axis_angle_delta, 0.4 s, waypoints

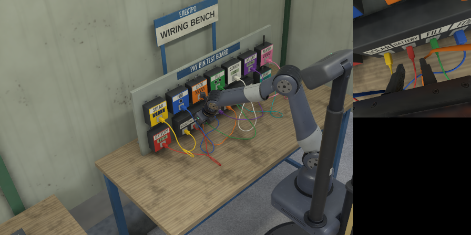R 584 194 94, 51 1 -86, 2 -100 1, 33. Base. Camera -602 1150 1242, 67 -46 -58, -62 -78 -8

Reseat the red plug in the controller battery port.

position: -8.0 2.9 8.8; rotation: 0.00 0.03 -1.00 2.8
base: 0.0 0.0 0.0
